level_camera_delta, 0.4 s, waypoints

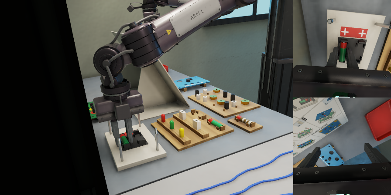R 15 110 1053, 0 100 0, 10 0 99, 110. L -85 294 482, 0 100 0, 94 0 35, 20. Base. Camera 322, -3 36 93, 100 9 0

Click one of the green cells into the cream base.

R501500501500500500500 L501479502500500500500
